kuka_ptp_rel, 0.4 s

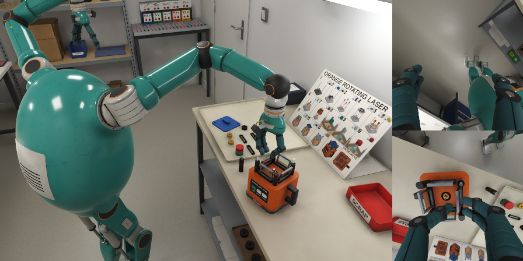R joints 110 35 107 98 74 84 1, 257 -618 180, -1 0 -100, 32 95 -1, 16, tips 0 -17 146, 12 15 147, -12 16 147. L joints 129 94 -79 114 -51 111 -36, 300 300 391, 0 0 -100, 0 -100 0, 126, tips 0 75 145, 12 -74 147, -12 -74 147. Torso joints 483. Base. Camera -486 -869 772, 67 49 -55, 57 -82 -3

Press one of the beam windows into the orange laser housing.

R: PTP_REL {A1 -1.10, A2 0.00, A3 1.96, A4 0.73, A5 1.87, A6 -1.36, A7 -0.70}
R: GRIP(16.1)
